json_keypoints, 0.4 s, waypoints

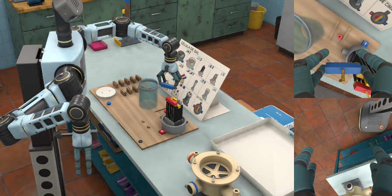R 132 -490 319, 0 0 -100, 0 100 0, 112, tips 19 -66 131, 19 66 131, -19 66 131, -19 -66 131. L 543 192 214, -1 0 -100, 82 -57 -1, 53, tips 19 35 131, 19 -34 131, -19 -41 131, -19 41 131. Base. Camera 248 -1570 1248, 8 84 -53, 100 -10 0
{"right": {"points": [131.9, -490.0, 438.6, 131.7, -555.7, 318.5, 131.7, -424.0, 318.6], "thumb": [18.6, -65.9, 131.1], "index": [18.6, 65.7, 131.2], "middle": [-18.6, 65.7, 131.2], "ring": [-18.6, -65.8, 131.2]}, "left": {"points": [544.2, 191.4, 333.5, 573.3, 171.0, 213.2, 513.1, 212.7, 213.9], "thumb": [19.0, 35.0, 131.1], "index": [18.6, -34.5, 130.8], "middle": [-18.6, -41.2, 131.1], "ring": [-18.6, 41.3, 131.1]}, "base": [0.0, 0.0, 0.000]}

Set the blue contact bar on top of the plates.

{"right": {"points": [132.0, -490.6, 438.3, 131.7, -556.3, 318.2, 131.7, -424.6, 318.4], "thumb": [18.6, -65.8, 131.2], "ring": [-18.6, -65.7, 131.2]}, "left": {"points": [586.2, 100.5, 336.0, 606.1, 69.9, 215.9, 565.8, 131.2, 216.0], "thumb": [19.0, 35.2, 131.1], "index": [18.6, -34.5, 131.0], "middle": [-18.6, -4.1, 122.1], "ring": [-18.6, 4.2, 122.1]}, "base": [-0.1, 0.2, 0.000]}
